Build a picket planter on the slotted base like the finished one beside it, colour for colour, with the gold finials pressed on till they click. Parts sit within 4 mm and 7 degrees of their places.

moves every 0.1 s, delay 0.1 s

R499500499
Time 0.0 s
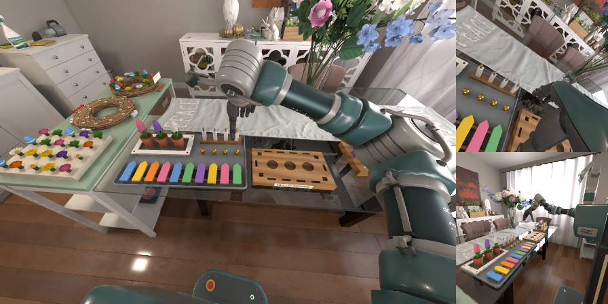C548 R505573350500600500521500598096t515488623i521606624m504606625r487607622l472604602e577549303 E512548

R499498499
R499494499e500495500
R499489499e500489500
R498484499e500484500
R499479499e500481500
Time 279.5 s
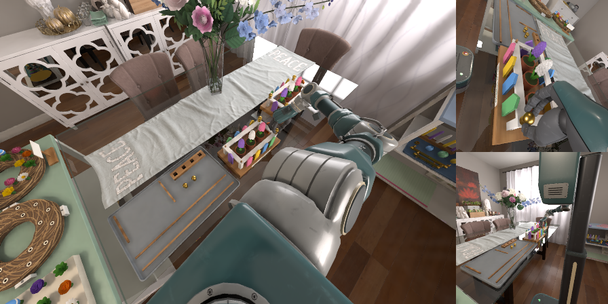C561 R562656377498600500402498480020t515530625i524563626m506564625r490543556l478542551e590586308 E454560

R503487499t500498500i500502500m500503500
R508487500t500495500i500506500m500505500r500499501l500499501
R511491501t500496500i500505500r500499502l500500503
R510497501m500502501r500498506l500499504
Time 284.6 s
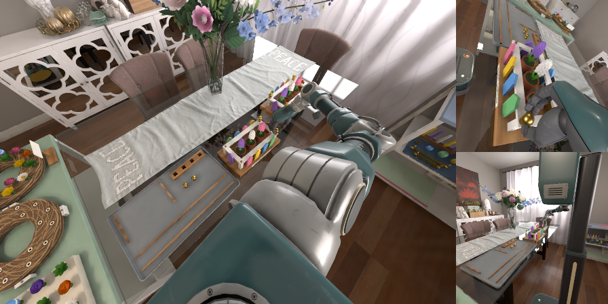C561 R562657377499600497402498480025t515527625i524566625m507568626r490541558l478539553e589586309 E454560

R499483496r500500504l501499503
R499481482l501499503
R498484466r500500502l501500502
R489489454r500500502l500500502e519501460
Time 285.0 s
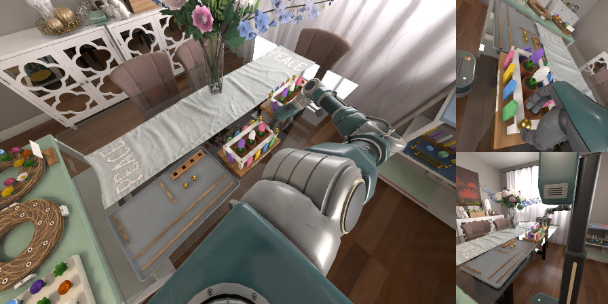C561 R562650370499600497402499480033t515523625i524571626m507571626r490541562l479538557e594584302 E454560

R477493451500499500500r500500502e514505459
R466498453r500500502l500500502e505517462
R460502457500499500500r500500502e500520467
R456505461r500500502e499515475
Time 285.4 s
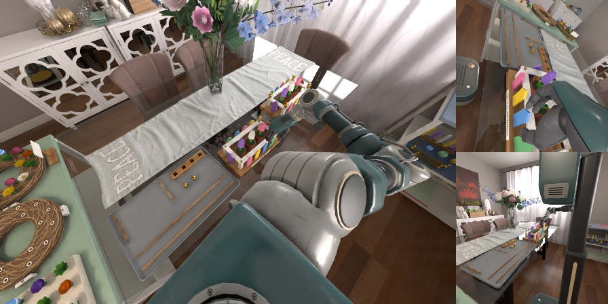C561 R550649352500600497402499479033t515522625i524571626m507571626r490541564l479538559e598589286 E454560

R454506464500499501500l500501501e499509483
R452507466500499501500
R452508468
R451509469
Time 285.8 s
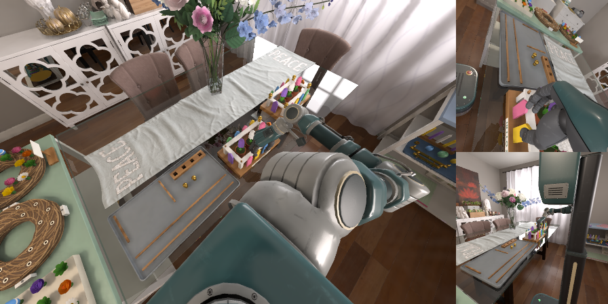C561 R531652338500600498402499478033t515522625i524571626m507571626r490541566l478539560e597593280 E454560

R450509471501499500500
R449509472
R448510474
R447511476e485515517
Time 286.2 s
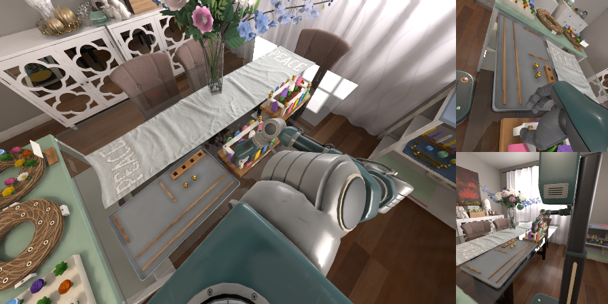C561 R510656326500600498403500477033t515522625i524571626m507571626r490541566l478539560e593599283 E454560

R447511477e481517520
R447512479501499500500e475524517
R446512481e467531512
R445512484e461534509
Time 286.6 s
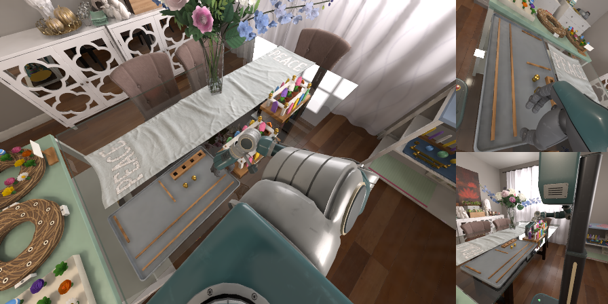C561 R488661318500600499403500476033t515522625i524571626m507571626r490541566l478539560e583609290 E454560

R446513488500499501500e457533507
R449513493
R454512497
R461510503501500500500
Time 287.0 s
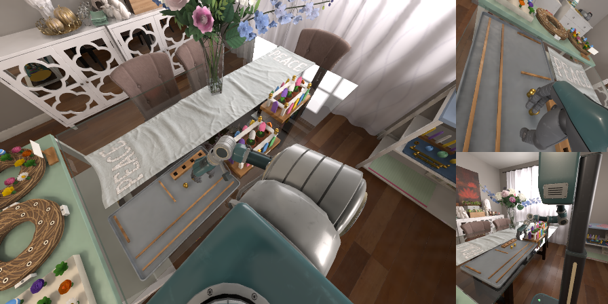C561 R467667315500600499403499475033t515522625i524571626m507571626r490541566l478539560e565621293 E454560

R468508508
R476506512
R484505513
R492503508
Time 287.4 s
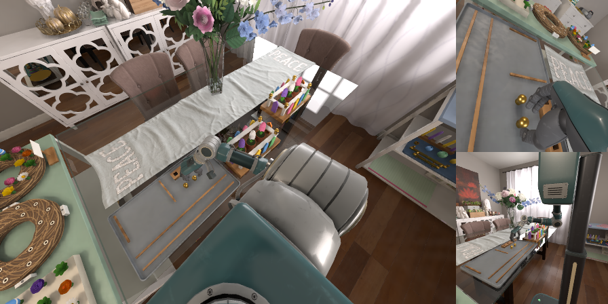C561 R456670319500600500403500475033t515522625i524571626m507571626r490541566l478539560e554625297 E454560

hold
hold
R500499498
R500501499
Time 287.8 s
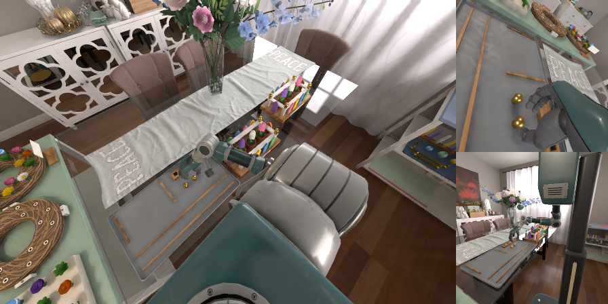C561 R456670320500600500403500475033t515522625i524571626m507571626r490541566l478539560e553625297 E454560

R500510499500499500500
R501519499
R501521498
R501517498e499503492
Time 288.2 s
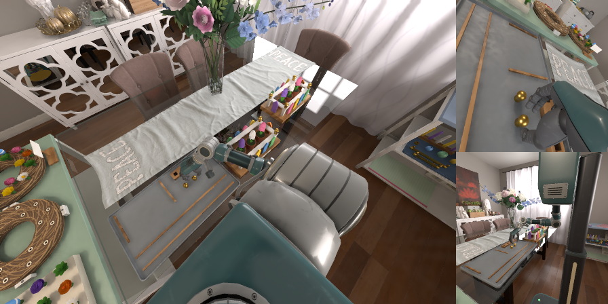C561 R456676320500600499403500474033t515522625i524571626m507571626r490541566l478539560e553625296 E454560

R500510498501500500500
hold
hold
hold
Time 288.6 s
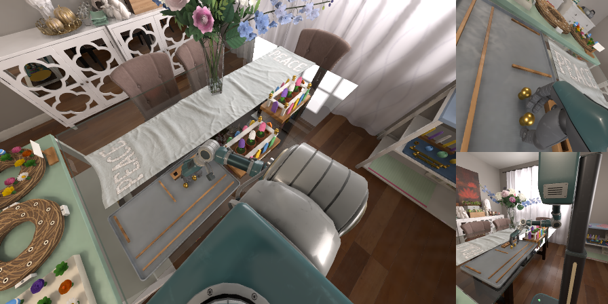C561 R456679320500600500403500474033t515522625i524571626m507571626r490541566l478539560e552626295 E454560

Rt500507500i499494500m500493500
hold
Rt500507500i500494500m500493500
Rt500506499i500494500m500493499
Rt500506499i500494500m500493499
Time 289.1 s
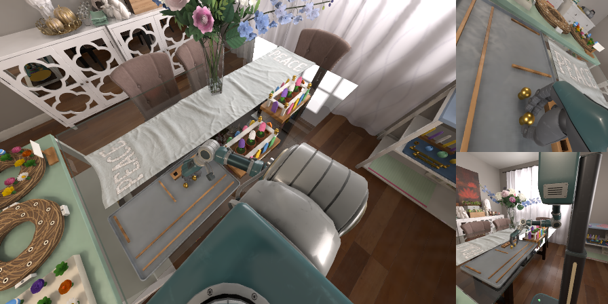C561 R456679320500600500403500474020t515529625i524564626m507564626r490541566l478539560e552626295 E454560

Rt500501499i500494500m500499499
Rt500505498i500498499m499497498
Rt501512497i499497499m499495498r500500498l501500498
Rt502516496i499496498m499493498r500500497
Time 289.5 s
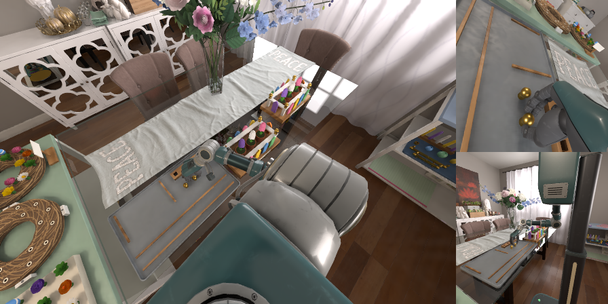C561 R456679320500600500403500474018t515529624i524562626m506562625r490541565l478539559e552626295 E454560

Rt501512497m500494498l501500497
R500493499r500500497l501500497
R500482499r500500497
R506473505l501500498
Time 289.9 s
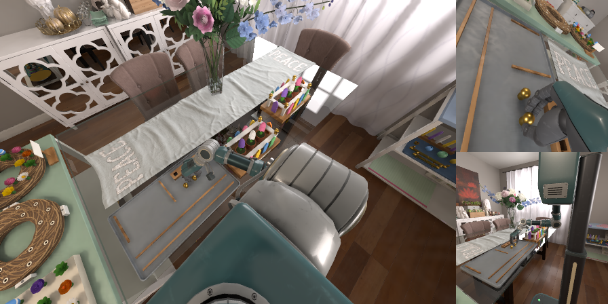C561 R456676320500600500403500475017t515530624i524562626m506562626r490541562l479539556e553626295 E454560

R517471514500498500500r500500497l500500498
R526473523500497500500
R532475528500497500500t501512497i499494498r500501497l500500498
R535477531499497500500e523480516
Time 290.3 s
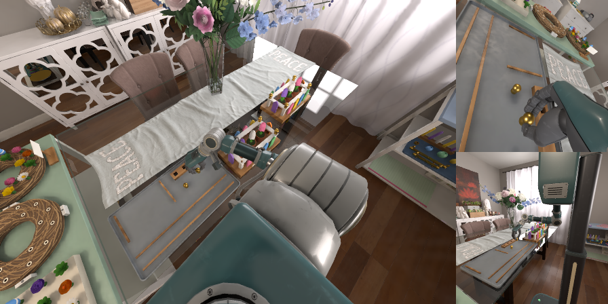C561 R463666327500600500404500472017t515530624i524562626m506562626r490541559l479539554e558622300 E454560

R536479532499497500500
R535480532500496500500r499501498l500501499
R535481531t501513496m500493497
R534484529500497499500l500501499
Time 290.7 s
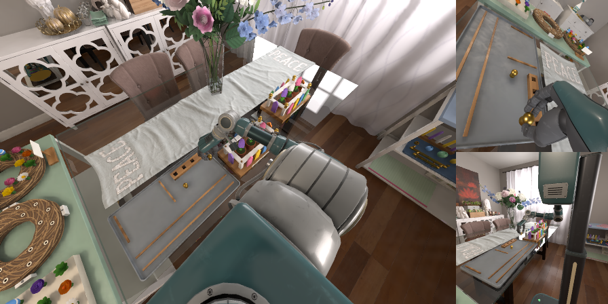C561 R480656342499600500406499467017t515530624i524562625m507562626r490542557l479540552e569611308 E454560

R531486527500497499500r500501499l500501499
R527489524500497499500
R523492520500498500500
R518497515
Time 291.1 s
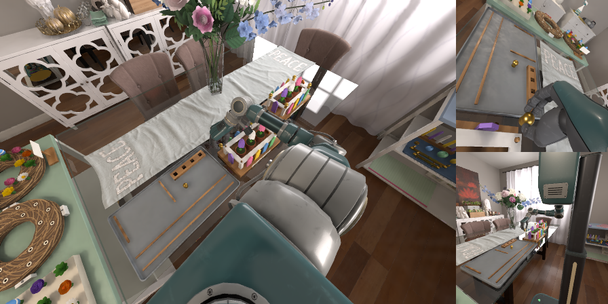C561 R492652353500600500407500463017t515530624i524562625m507562626r490543556l478541551e574604311 E454560

R513504510500499500500
R507506505i498494498m499493497l500501500
R503504501t501514496
hold
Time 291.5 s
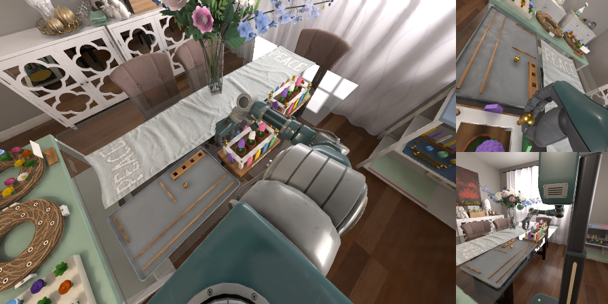C561 R495653356500600499407499462017t515530624i524562625m506562626r490543556l478542551e574603312 E454560

Ri499493498
hold
R500500499501500500500
R500501498502500502500
R500503497502500503500
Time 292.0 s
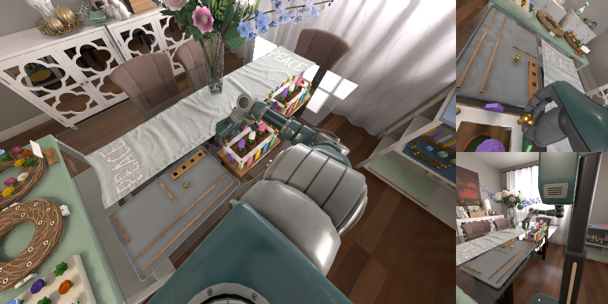C561 R495654356499600501407499462017t515530624i524562625m506562626r490543556l478542551e575604311 E454560

R500504497
R500505498
R500505499
R500504499
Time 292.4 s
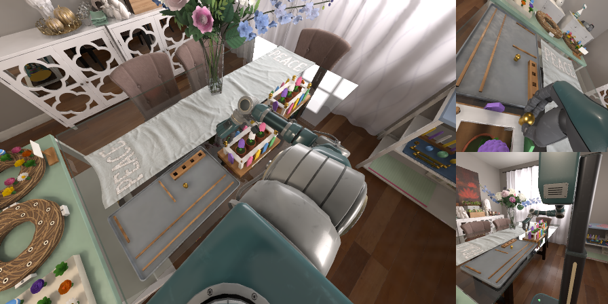C561 R495656356497600502407498462017t515530624i524562625m506562626r490543556l478542551e575605310 E454560

hold
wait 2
R500501499t500507499i499497499m500497499
R500502499t500501500i500499500m500499500
R500500498t500499500i500501500m500501500
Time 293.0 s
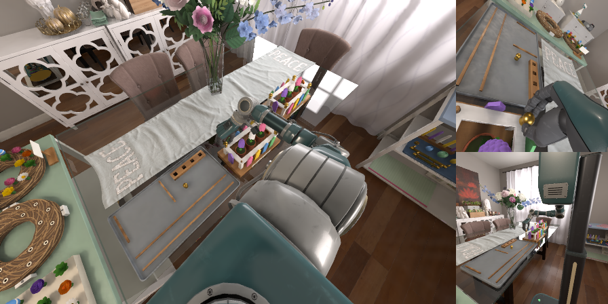C561 R495657356497600502407498462017t515530625i524562625m506562626r490543556l478542551e574605309 E454560

R500496498t500499500i500502500m500502500
R501491499t500498500i500503500m500503500
R503487500t500498500i500503500m500503500
R508488502t500496500i500505500m500505500r500500503l501498502
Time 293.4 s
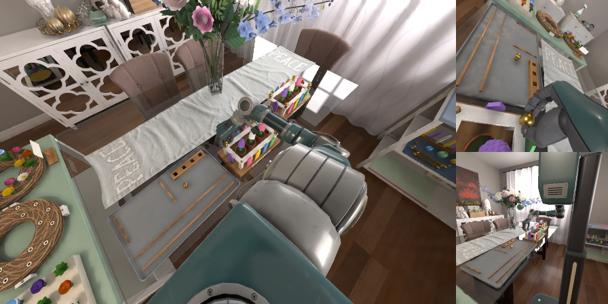C561 R496655356497600502407498462022t515528625i524564626m506565626r490543556l478542551e575604310 E454560

R512491504t500497500r500499504l500499503e505497499
R511497503r500498507l501498505
R508502502
R504507500r500500504
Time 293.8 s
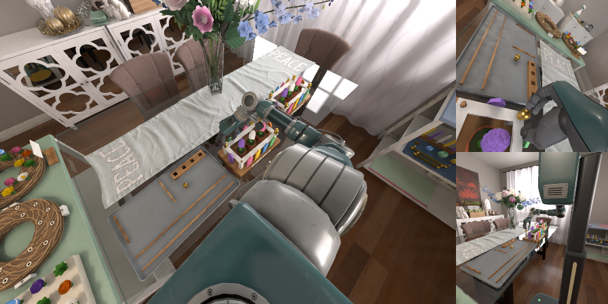C561 R499652358497600502407498463029t515525625i524569626m506569626r490542560l478540554e577603309 E454560

R501510499r500500502l500500502
R500513498r500500502
R501516499m500501500l500500502
R502516499r500500502
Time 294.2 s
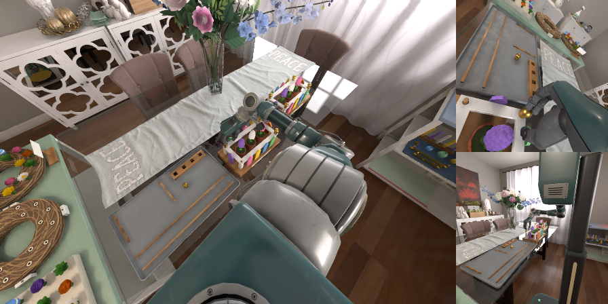C560 R500653359495600502407496462028t514524625i524567625m506567625r490541565l478540558e576604310 E454560

R502514499m501503501r500499501
R502509499i500503501l501500501
R501503499i500503502
R501498499i500503502m501503502
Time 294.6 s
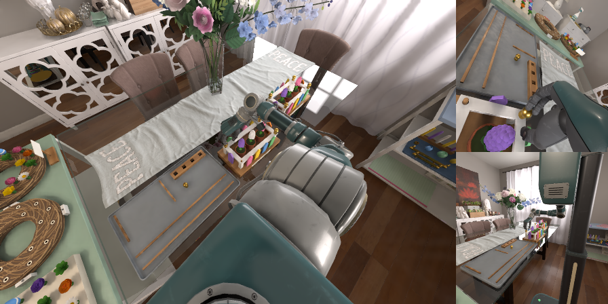C560 R500653359495600501407496462029t514524625i524568624m506568625r490540566l479539559e577604310 E454560

R499495498m501503501
R492495495
R486498493i500499500m500499500
R486505493i500499499
